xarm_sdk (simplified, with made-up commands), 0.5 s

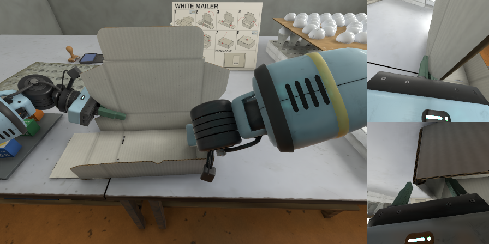R 557 -37 793, 59 -8 -80, -9 98 -16, 82. L 593 229 822, 13 -91 -40, -99 -14 0, 3. Base. Head 6 44. Camera 243 9 1150, 72 8 -69, 10 -99 0
right.set_servo_cartesian([557.3, -37.4, 793.5, -168.8, 35.3, -168.3])
right.set_gripper_position(633)
left.set_servo_cartesian([592.8, 229.2, 822.5, 179.7, -66.7, -81.8])
left.set_gripper_position(22)
base.move(0.0, 0.0, 0.0)
head.move(6.0, 44.0)

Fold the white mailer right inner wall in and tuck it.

right.set_servo_cartesian([558.8, -20.6, 788.8, -167.1, 34.7, -163.2])
right.set_gripper_position(2)
left.set_servo_cartesian([592.8, 231.2, 819.7, 179.0, -66.2, -81.4])
left.set_gripper_position(0)
base.move(0.0, -0.1, 0.0)
